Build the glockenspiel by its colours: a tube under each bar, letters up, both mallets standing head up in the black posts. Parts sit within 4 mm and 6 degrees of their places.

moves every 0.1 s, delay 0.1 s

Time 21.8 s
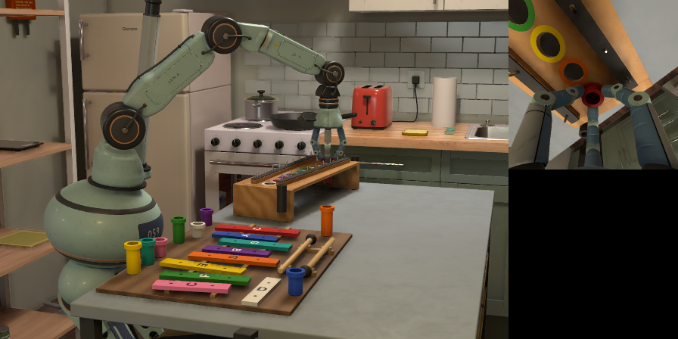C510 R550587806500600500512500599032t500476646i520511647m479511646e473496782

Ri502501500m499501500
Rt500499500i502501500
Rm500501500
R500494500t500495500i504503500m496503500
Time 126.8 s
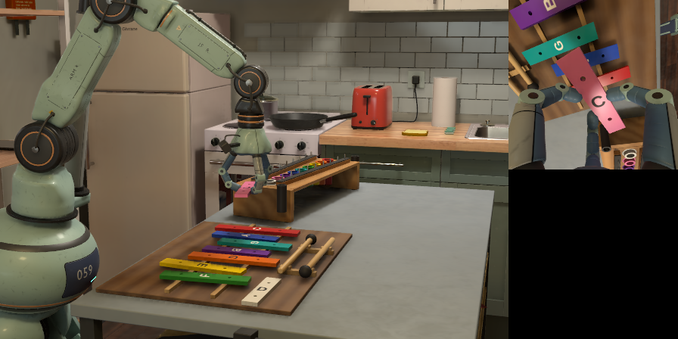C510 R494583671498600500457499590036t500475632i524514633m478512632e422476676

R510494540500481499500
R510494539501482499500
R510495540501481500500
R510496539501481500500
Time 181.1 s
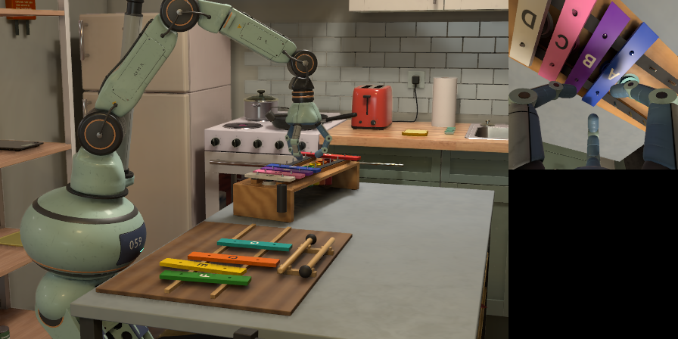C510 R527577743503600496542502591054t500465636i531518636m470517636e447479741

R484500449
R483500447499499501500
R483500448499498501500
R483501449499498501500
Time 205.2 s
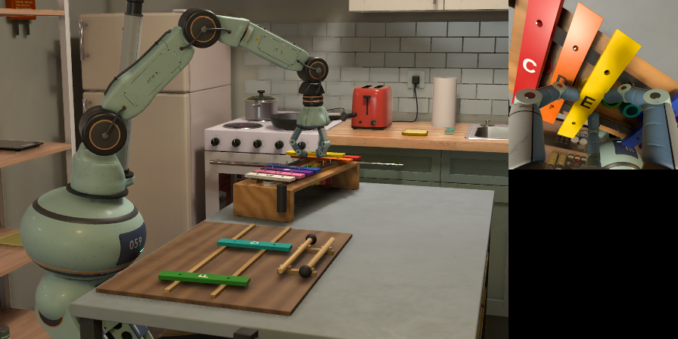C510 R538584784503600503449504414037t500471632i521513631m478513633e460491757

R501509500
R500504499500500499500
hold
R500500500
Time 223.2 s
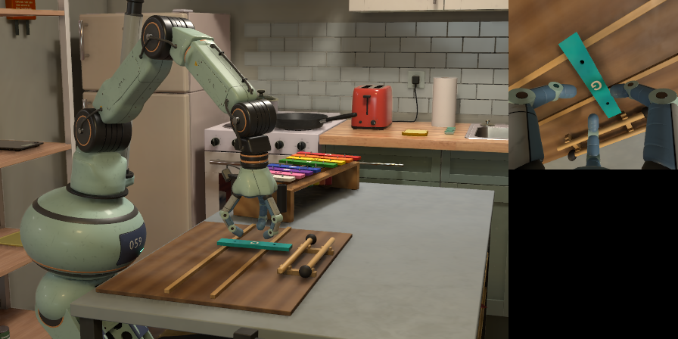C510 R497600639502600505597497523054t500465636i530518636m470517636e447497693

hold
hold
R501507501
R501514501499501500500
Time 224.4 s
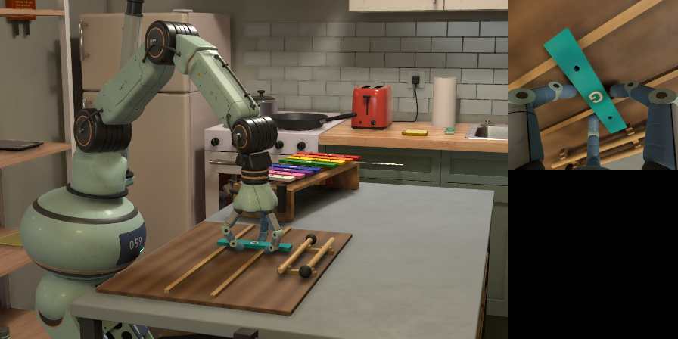C510 R497608639502600504598497522053t500466635i530517635m471517635e449500692

Rt500503500i496497499m504498499
Rt500503500i496498499m504497499
hold
Rt500502499i496498498m504497498
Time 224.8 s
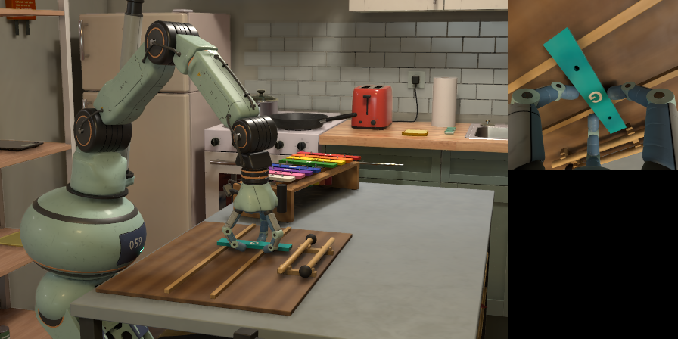C510 R498608639502600504598497522045t500470635i525515634m473516634e449500692

Rt500503496i495497496m506496495
Rt500503496m507496495
hold
hold
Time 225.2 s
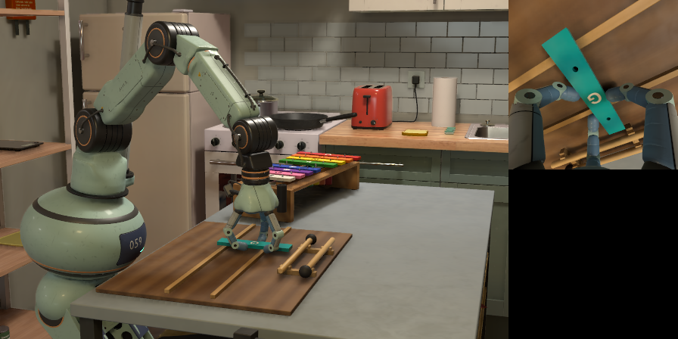C510 R498609639502600504598497522042t500472631i524514632m473515633e449500692

Rt500501500
hold
hold
hold
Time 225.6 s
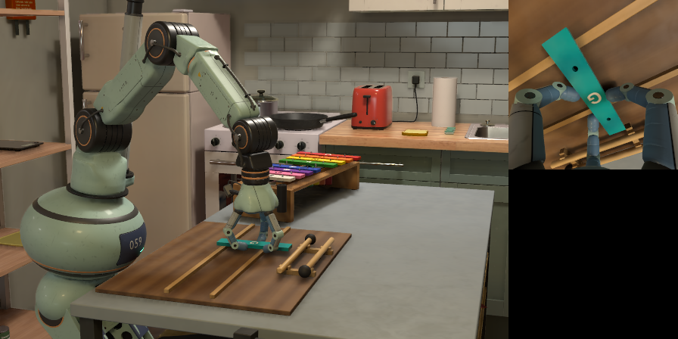C510 R498609639502600504598497522042t500471632i524514632m474515632e449500692

R500495500
R500490501
R500486502t500504499i493497497m507497498
R501483506500501500500i493496497m505499499
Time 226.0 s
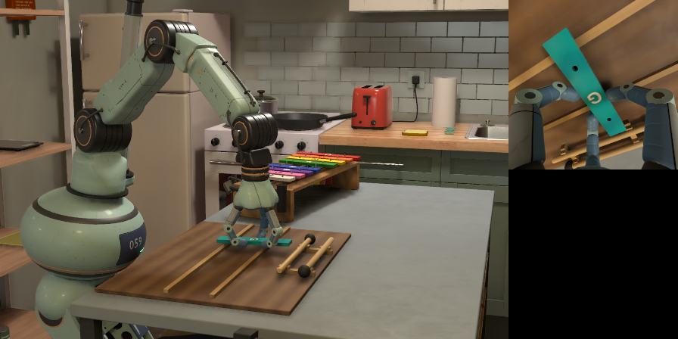C510 R498605640502600504598497522039t500472632i525514632m477512631e448499693

R505477518500502500500t500504499i492496497
R508472531500502500500
R510472542500502500500m504500499
R511476547500502500500
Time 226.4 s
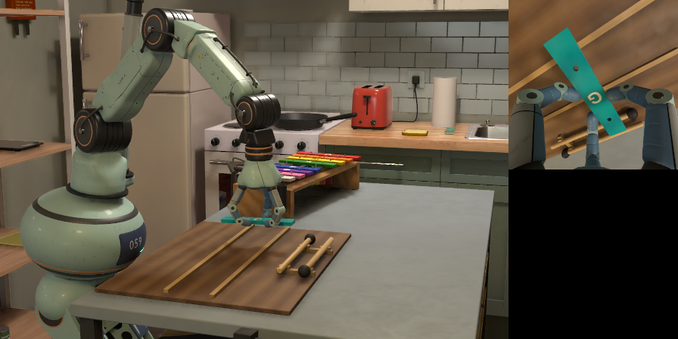C510 R501594652502600504598497519038t500473632i524514632m477512631e446490702

R512481549500503501500i493495497m505501499
R512483550500503501500
R513484551500502500500
R513486551500502500500
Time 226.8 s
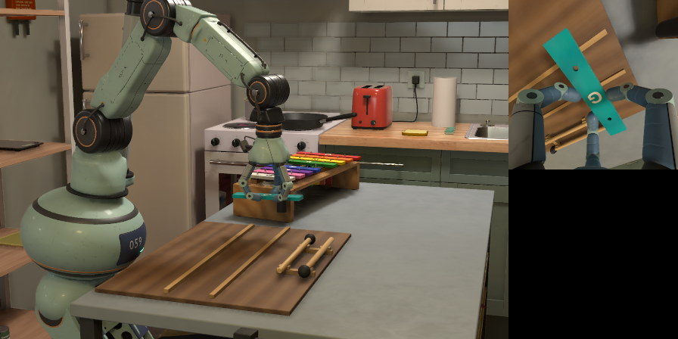C510 R506587673502600503599498515038t500473632i525514632m478512631e443482715

R513488552500502500500i493496497m505498498
R512489550500502500500
R513489551500503500500
R513490552
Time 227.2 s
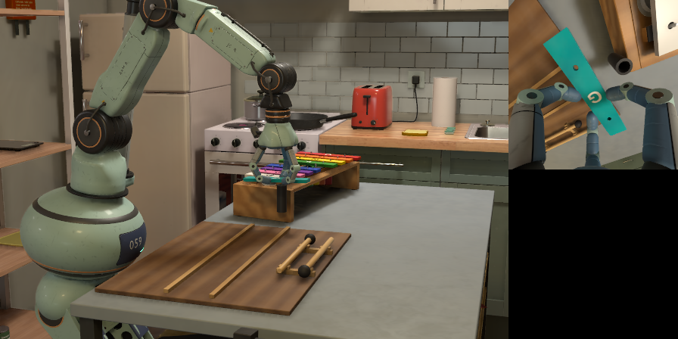C510 R512582696502600501599498511037t500473632i525514633m478511631e441478725

R513491552501502500500
R512492552501503501500
R512492553500503501500
R513493552500502500500
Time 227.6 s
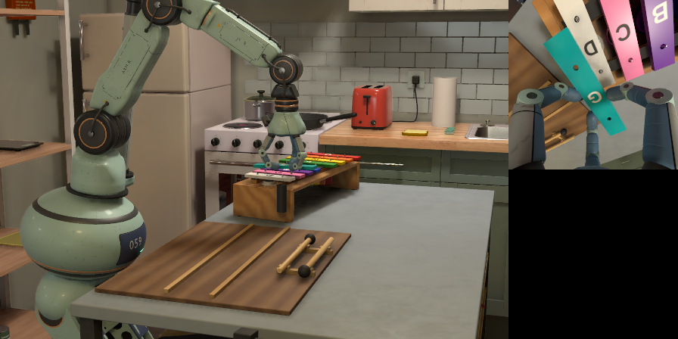C510 R517578718501600501600499508037t500473632i525514633m478511631e441477732

R513494552500502500500m504500499
R513496553500502500500
R513497552500502500500
R512499552500502500500
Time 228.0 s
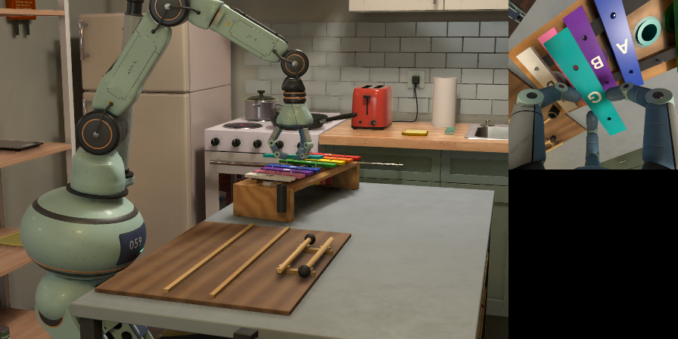C510 R523576741501600500600500504037t500474632i525514633m478511631e445478740

R512501552501503500500
R512505549501503500500m505501498
R509509538
R505511524500501500500
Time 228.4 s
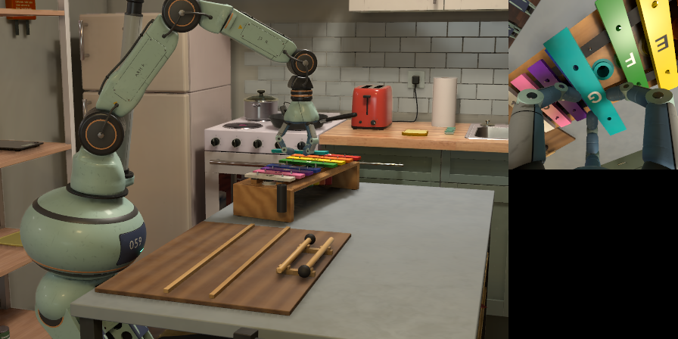C510 R529579762500600499600500501037t500474632i525514633m479511631e450482747

R502508511
Rm504499498
R500500500
hold
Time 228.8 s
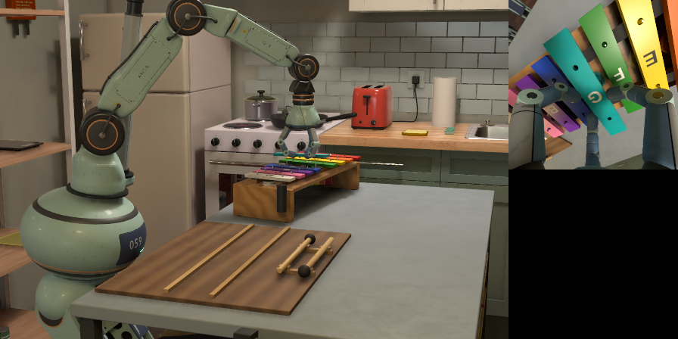C510 R529580764500600499600500500037t500474632i525514633m479510631e452483748

hold
R500504498504499500500
R499508496507499500500m504500499
R499510497506499500500
R500509499
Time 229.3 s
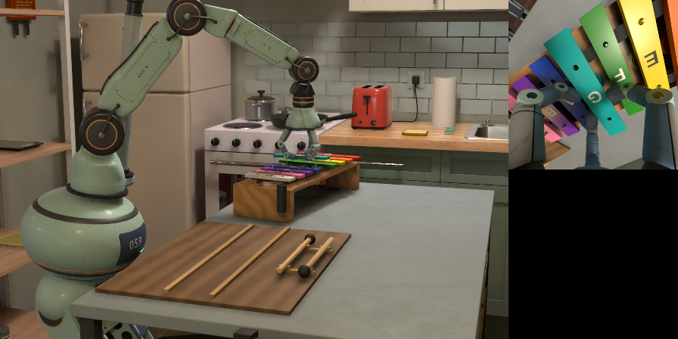C510 R529583763500600506600500501037t500474632i525514633m479510631e452483746

R500509500
R500508500
R500505500
hold
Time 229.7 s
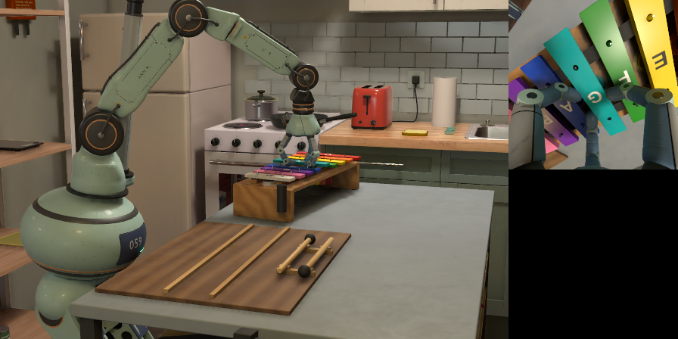C510 R529587763500600507600500502037t500474632i525514633m479510631e453484746

hold
Ri494497498m503500499
Rt500501500i498499500m501500500
Rt500499500i501500500m499501500
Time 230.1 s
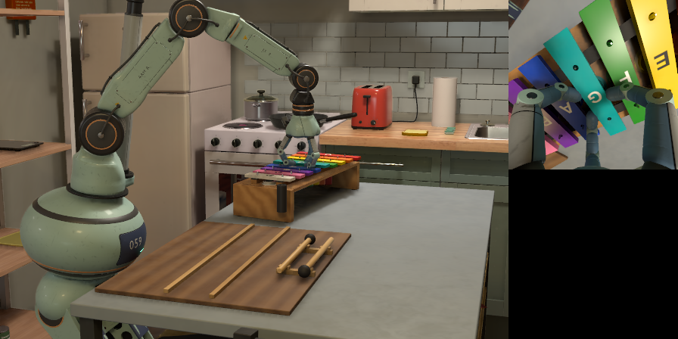C510 R529586763500600507600499502037t500474632i525514633m478510631e453484746

Rt500496500i503501500m497502500
Rt500496500i503502500m496502500
Rm497502500
Rt500498500
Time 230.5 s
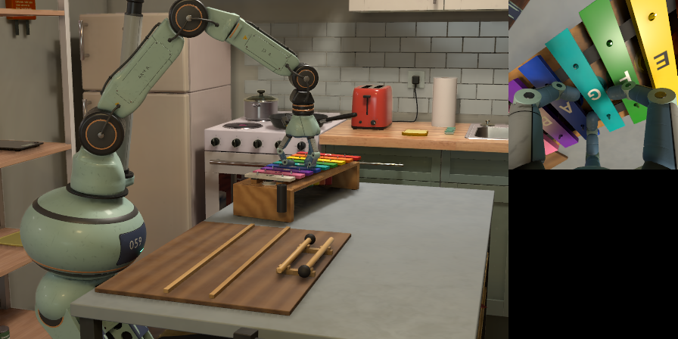C510 R529586763500600507600499502044t500470632i528515633m475512631e453484746

hold
R500499500t500497502i505503505m494504505
R500491500500500501500t500496504i506504507m492506507
R500482500499498501500t500496505i508505509m491507509
R498479501496492501500t500493508m493505507
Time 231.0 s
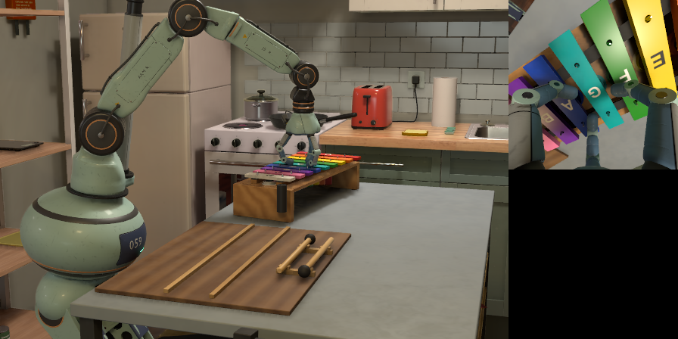C510 R529582763500600506600500503057t500466636i534519640m468518638e452483746

R495482502494487502500t500496505i501501503
R491483504492484502500t500494508i502501504m496502506
R488486505491484502500t500498503i500501502m499501504
R485488507491484502500t500492505i505503503m495503504
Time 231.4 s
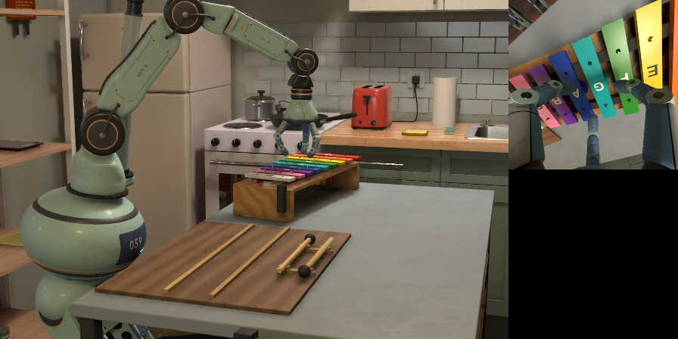C510 R525575764497600495597504524069t500459644i538521645m462521645e449481749

R483490507491483502500t500497502i502501502m499501502
R482492507491483501500t500491502i506504501m494504501
R482495507491484500500t500495501i503502501m497502501
R481497508492484499500t500491500i506504500m493504500
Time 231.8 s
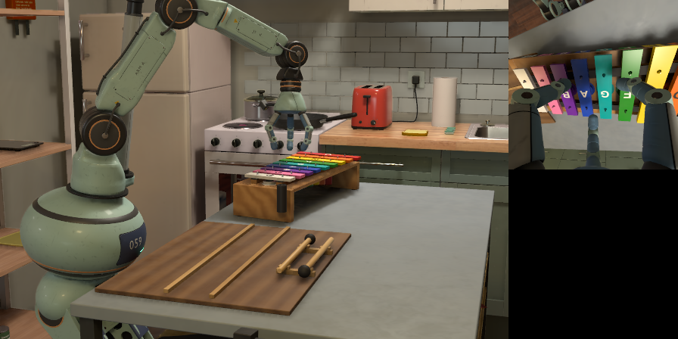C510 R518572767499598481588510547081t500452647i542524646m458524647e443478752

R480498508492484499500t500495500m496503500
R480500507491484499500t500493500i506503500m494504500
R481502507491484499500t500495500i505503500m495503500
R481504508492484498500t500494500i506503500m494503500
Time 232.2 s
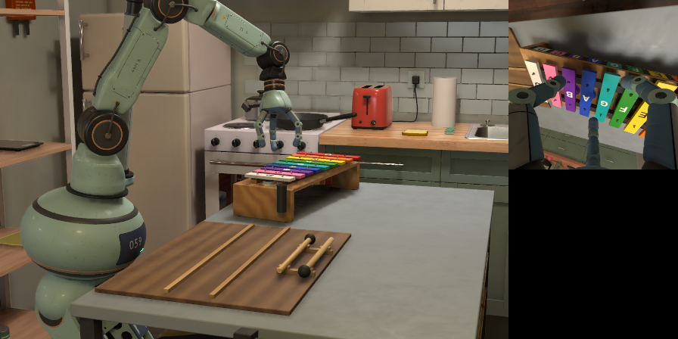C510 R509571770507595469574516565095t500444647i548528647m452528647e437474753

R480506507492483497500t500495500
R481508507492484496500t500495500i504502500m496502500
R482510506492484496500t500496500i504502500m496502500
R484513506492483496500t500497500
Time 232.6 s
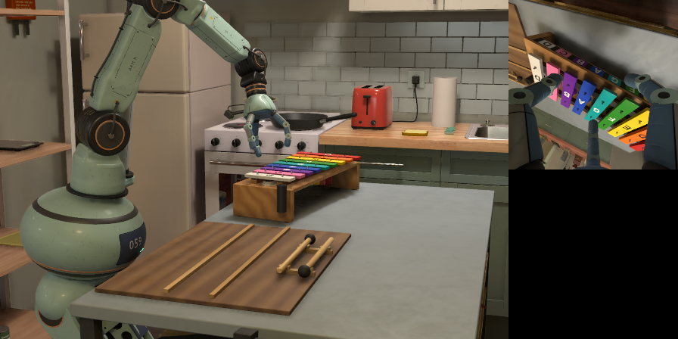C510 R501575773521590461557521579106t500439647i552530647m448530647e431471754

R486515505493484496500t500497500i504502500m496502500
R487516505494484495500t500497500i503502500m497502500
R488517504493483495500
R491518503494484494500
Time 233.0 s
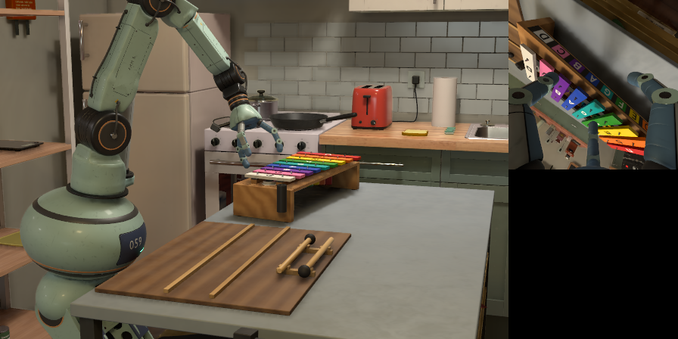C510 R496582775537583459537527589114t500435647i556532647m444532647e428471756

R493520502494484494500
R494521501494484493500
R496520500495484493500
R498516500496487494500
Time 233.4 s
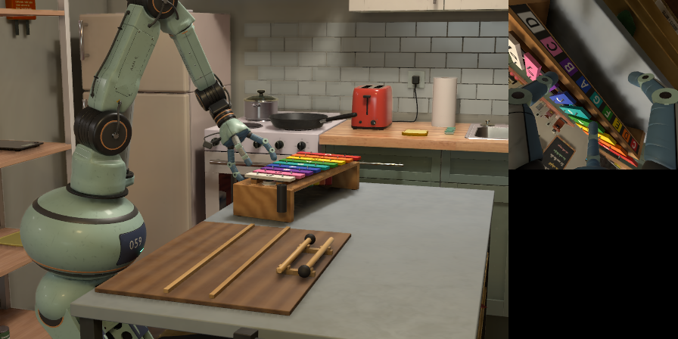C510 R494590775555575463518533593114t500435647i556533647m444533647e430472760

R499511500498491496500
R499506500499495498500
hold
R500500500
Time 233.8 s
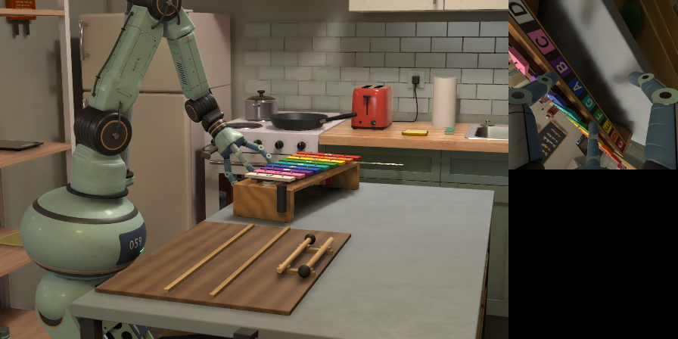C510 R494593775561572466511534593114t500435647i556533647m444533647e431473761

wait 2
R503502497
R506505494
R507508494500499500500
R505509495
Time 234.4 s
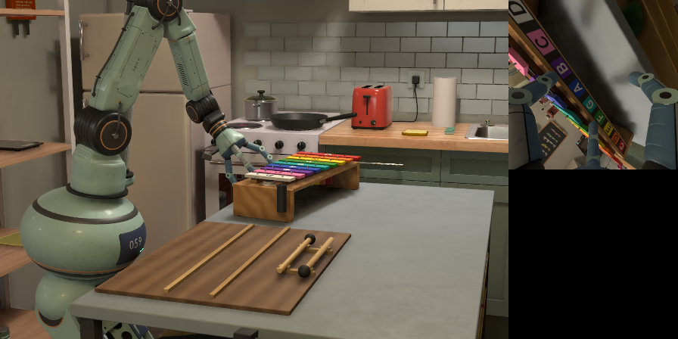C510 R495595774561572466511534593114t500435647i556533647m444533647e433474762

R504506497
R505501498
R510500497
R517500494
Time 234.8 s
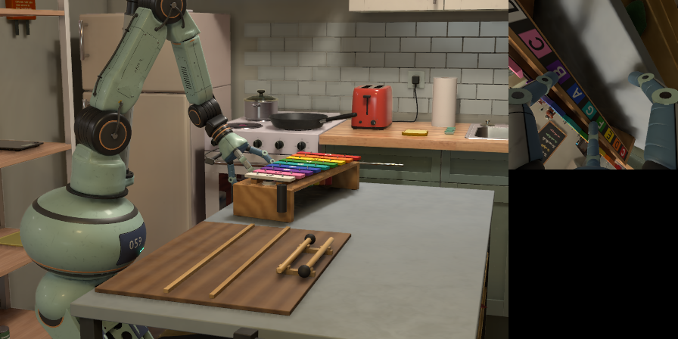C510 R497596773561572466511534593114t500435647i556533647m444533647e435475762

R525501492499499500500t500499500m498499500
R530502490m495498500
R535502489t500499500m492499500
R537503487m489500500
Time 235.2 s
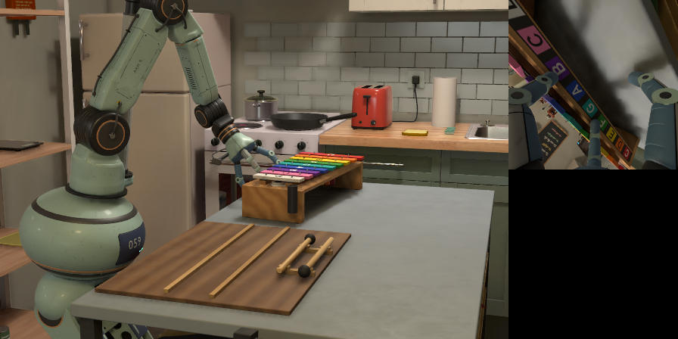C510 R505596770562571467511534593111t500434646i556533647m451532647e439476760

R537503487m488500500
R537502487m487500499
R538502487m486501499
R537502487m485501499
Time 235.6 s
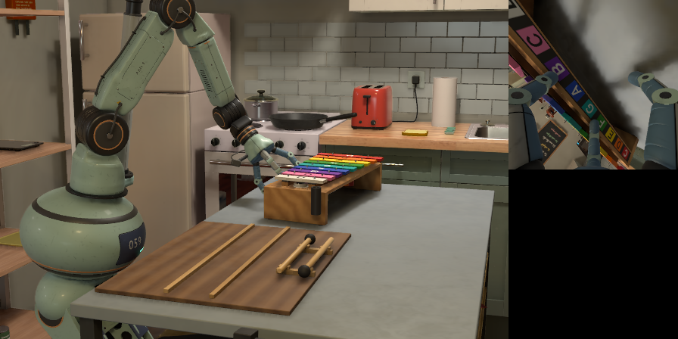C510 R519596765562571467510535593111t500435646i556533647m449532647e444479758

R536502487m485501499
R536501487m485501498
R537501487m485500498
R536501487
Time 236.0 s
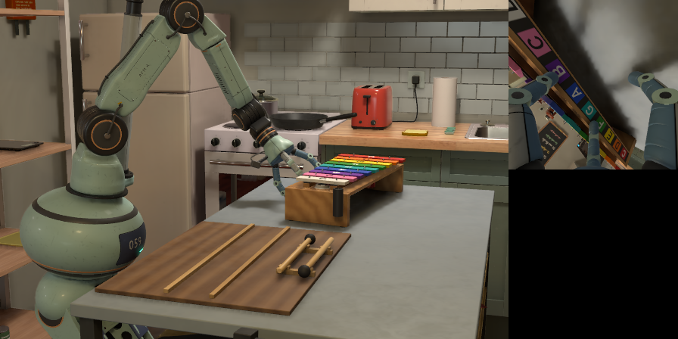C510 R533597760561572467509535593113t500435647i556533647m445533647e451483757

R533501488t500498500
R530500489m487500498
R526500491
R521500493t500498500
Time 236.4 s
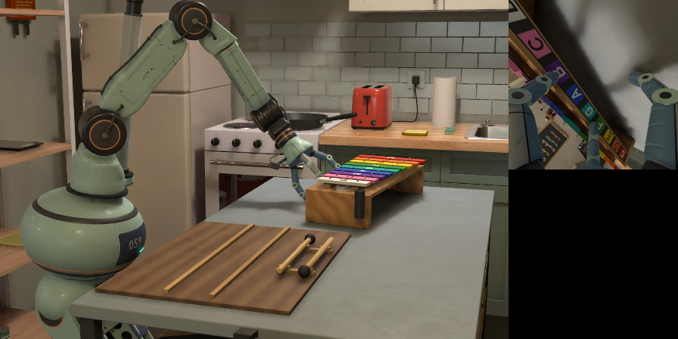C510 R545597756561572467509535593115t500435647i556533647m443533647e456487755

R515500495
R510500496t500498500
R507500497m487499497
hold
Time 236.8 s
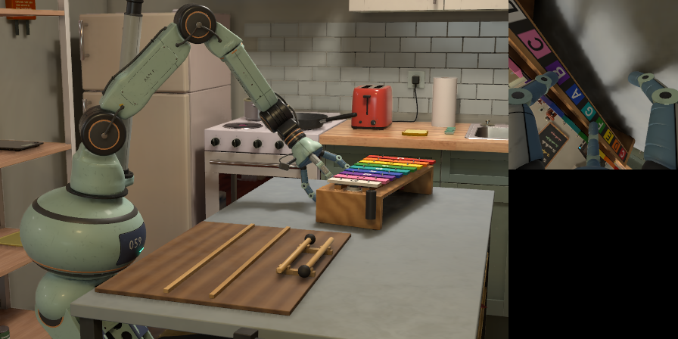C510 R549597755561572467510535593115t500435647i556533647m443533647e457488755

R502500500
R499499501
R496499503m489499498
R495499503t500501500m494499499
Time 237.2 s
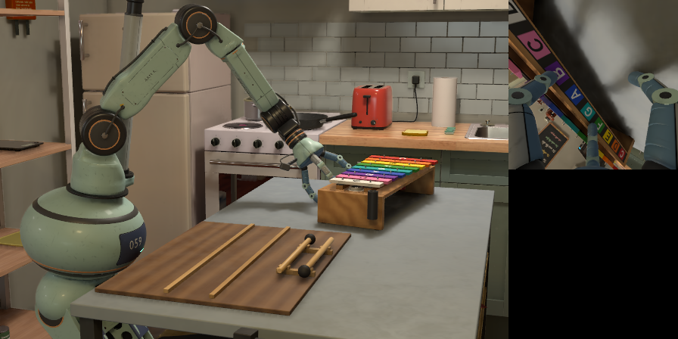C510 R549597755561572467510535593120t500433647i556533647m436533645e457488755

R496500502m501500500
Rm509500502
Rm510500502
Rm509500502
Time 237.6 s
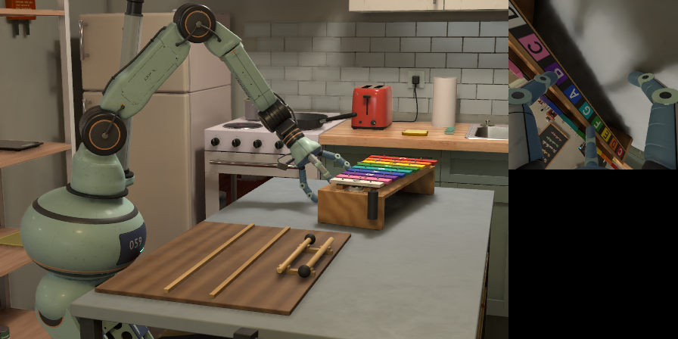C510 R548597756561572467510535593119t500434647i556533647m436533646e456488755

R500499501t500503500i498499500m507499501
R496496503501503501500m505499500
R491491504501506502500t500503500i496498500m504498500
R491482500502510503500t500502500i496498500m504498500
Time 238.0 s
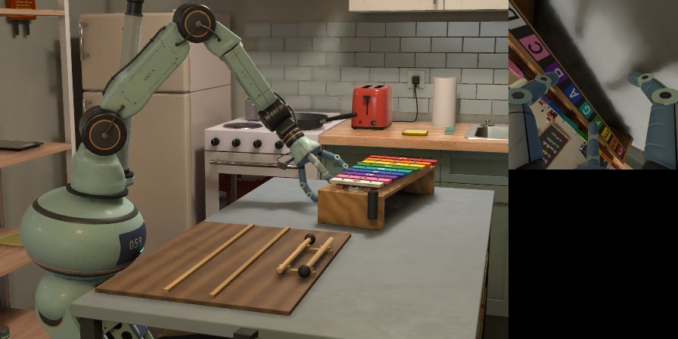C510 R546596756559573465513534593111t500437647i555532647m445532647e455486756

R493474495503515504500t500502500i496498500m504498500
R494473489504518504500t500503500i496498500m504498500
R494476483504518505500t500501500i497498500m503498500
R494481478504517504500t500505500i492495500m508495500
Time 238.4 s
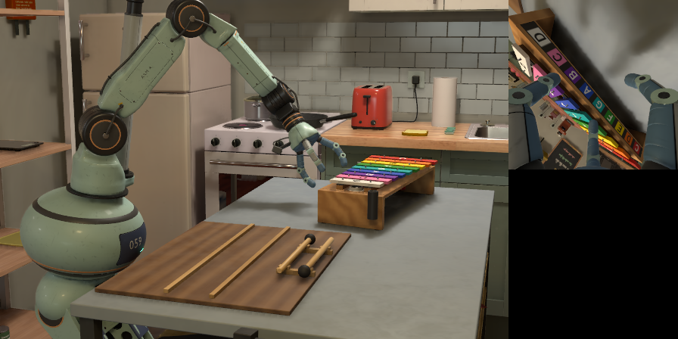C510 R543584752545578456534531589102t500439647i550529647m449529647e451483754

R493483475504518504500t500509500i496497500m504497500
R493487473505519504500t500504500i496497500m504498500
R495490472505518503500t500508500i496498500m504498500
R495492470505518503500t500498500i496498500m504498500
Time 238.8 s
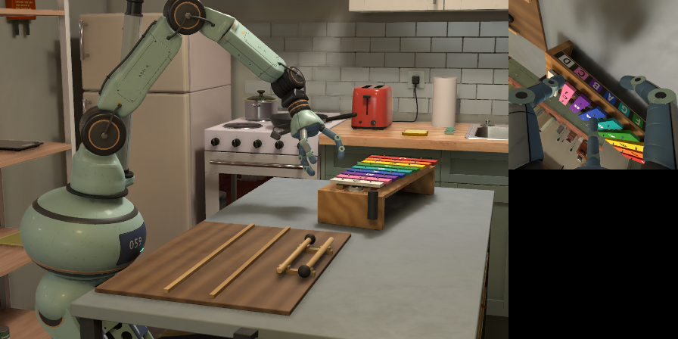C510 R539579742530583453553527580091t500445647i546526647m454526647e450482750

R495493470505518502500t500503500i491495499m509495499
R495495469505518502500t500504500i496498500m504498500
R494497469505517502500t500510500i496498500m504498500
R495498469505517501500t500504500i495497500m505497500
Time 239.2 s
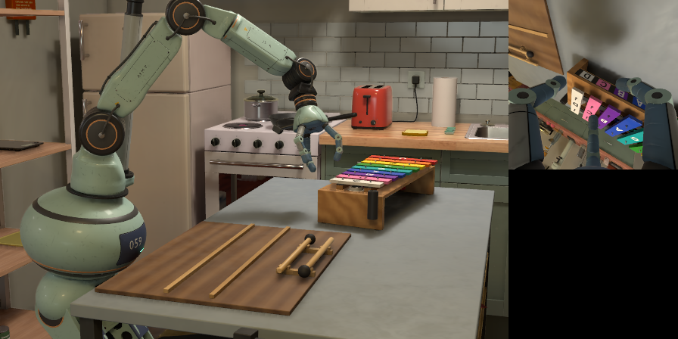C510 R537577729514587453572523566078t500449647i539523646m461523646e452483745

R495499468505518501500t500503500i497498497m504498497
R495500468505518501500t500505497
R495500468506518500500t500504500i498499500m503498500
R495501469506518500500t500503498i498499496m501499496
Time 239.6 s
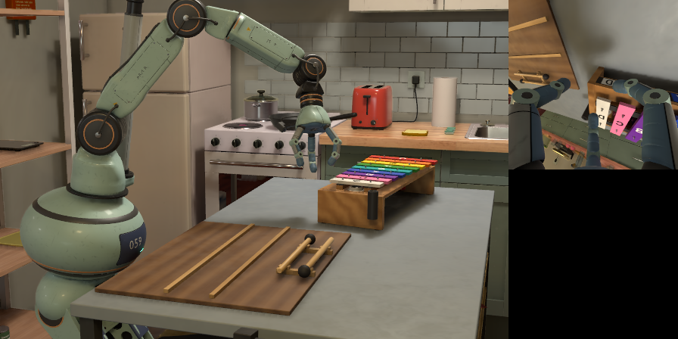C510 R534576715502591459587519546068t500456645i535520644m465520644e454485739

R495502468505518500500t500502500i499499499m501499499
R496502469505517499500t500505499i495497498m505497498
R495502468505517498500t500505494i497498494m503498494
R495503468505518498500t500503494
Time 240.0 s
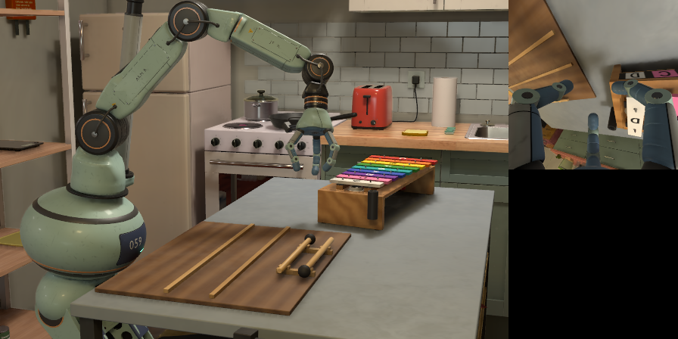C510 R532577702493594468596515523060t500460645i532519643m468519642e456487732

R495504468505518498500t500502495
R495505468505518498500t500503495i499499496m501499496
R495504468505518497500i497499496m503499496
R495505468505517497500
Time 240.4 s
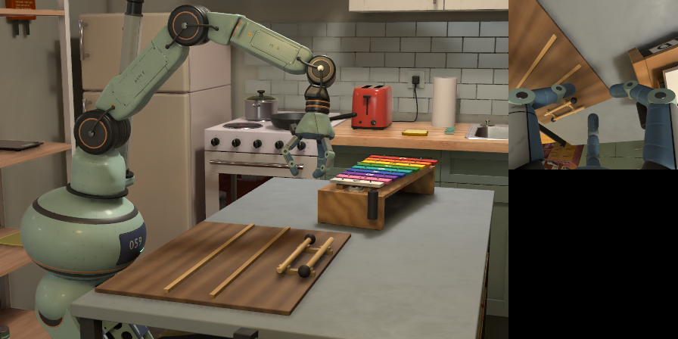C510 R529579688488597478599511496053t500465638i529517636m471517635e458491724

R495505468504517497500t500502497i497499498m503499498
R495506469504517496500t500503497
R495507469504518496500t500504497i498498499m502498499
R494506469504518496500t500504499m502499500
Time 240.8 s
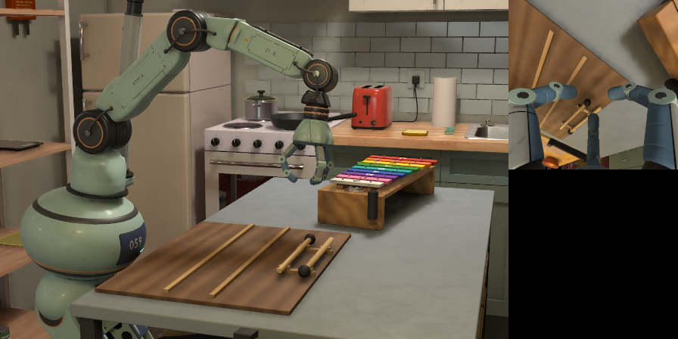C510 R527581675489599488596507471046t500468634i526516633m474516633e458494715

R494507469503518495500i498498500m502498500
R495507470503517495500t500502500
R495508469503517495500t500502500i498499500m502499500
R495508469502518495500t500504499i498499499m502499499
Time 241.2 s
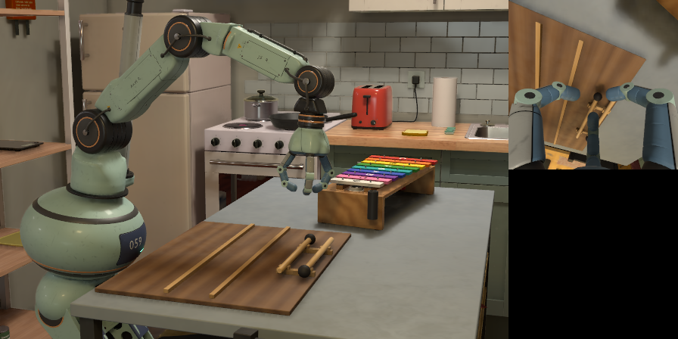C510 R524584662493600496585503447041t500471633i524514633m476514633e458498707

R495508470502518495500t500505498i496498498m505498498
R495509470502518494500t500501499i498499499m501499499
R495510470501517494500t500502499i496498499m504498499
R495510471501517495500t500499501i500500501m500500501
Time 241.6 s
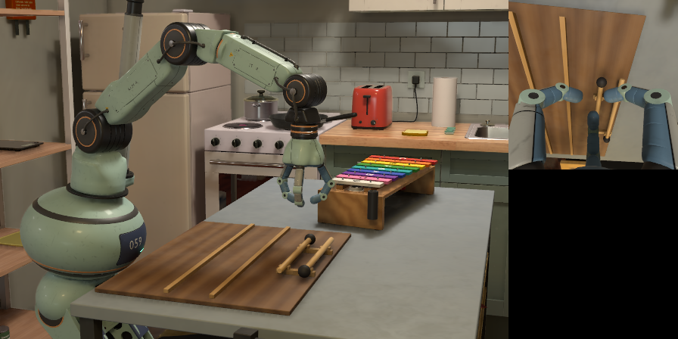C510 R522588649501600500567499426034t500475631i522512631m479512631e456502699

R495510471501517494500t500502500i497499499m503498499
R495512471500518494500t500500501i501501501m499501501
R495513472499518494500
R495514473499517494500
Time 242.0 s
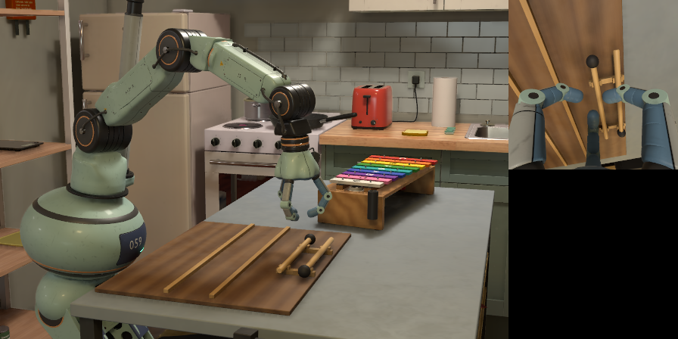C510 R520593636509600499545495411031t500476632i520512631m480512632e454506692

R495515475499517494500
R497515482499514495500
R498513490499510497500
R500507496
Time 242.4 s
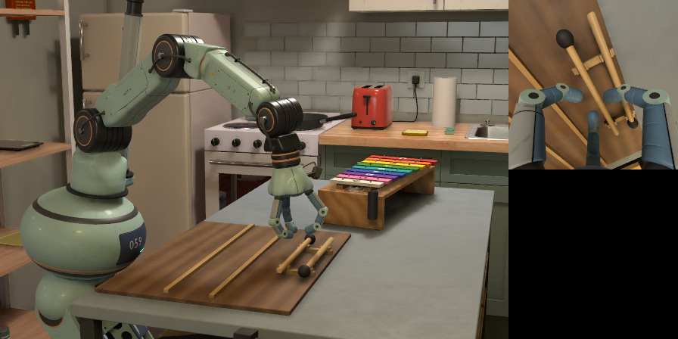C510 R519599627516599495523492403033t500475632i521512632m479513632e453508689

R500502499500501499500
hold
R500499500500500500500
hold
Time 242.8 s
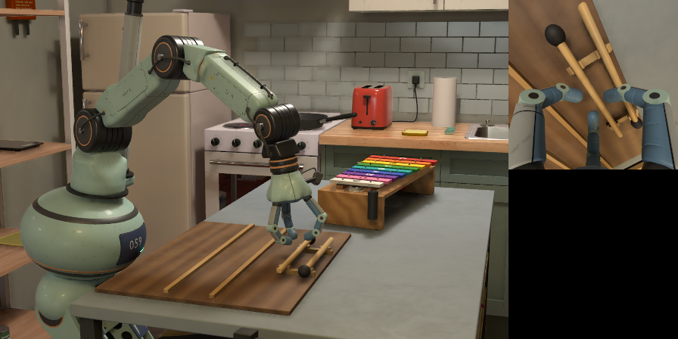C510 R519600626517598495521491403033t500475632i521512632m479513632e453508688

hold
R499505503500501500500
R498510506500502500500
R500513505
